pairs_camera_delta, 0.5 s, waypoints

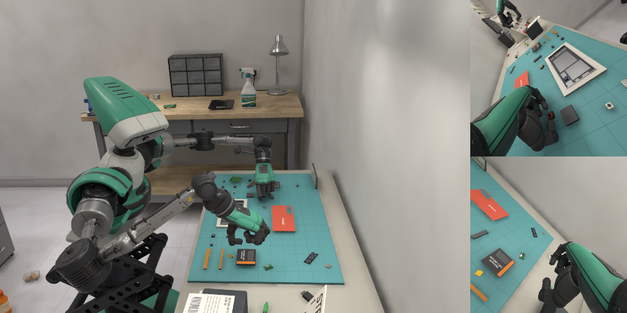R 35 234 984, 4 91 41, 99 -8 10, 16, tips 17 25 106, 17 69 107, 6 43 74, -10 40 66, -22 39 60. L 99 163 1463, 4 91 41, 3 -41 91, 13, tips 18 -27 107, 17 -67 107, 6 -43 74, -10 -40 66, -22 -39 60. Base. Camera 752, -4 -91 -40

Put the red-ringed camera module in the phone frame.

R: position x=+0 y=+0 z=+0 grip=-1 thumb thumb_x=+0 thumb_y=+0 thumb_z=+0 index index_x=+0 index_y=+0 index_z=+0 middle middle_x=+0 middle_y=+0 middle_z=+1 ring ring_x=+0 ring_y=+0 ring_z=+0 little little_x=+0 little_y=+0 little_z=+0 | L: position x=+0 y=+5 z=+2 grip=-2 thumb thumb_x=+0 thumb_y=-2 thumb_z=+0 index index_x=+0 index_y=+2 index_z=+0 middle middle_x=+0 middle_y=+0 middle_z=+0 ring ring_x=+0 ring_y=+0 ring_z=+0 little little_x=+0 little_y=+0 little_z=+0
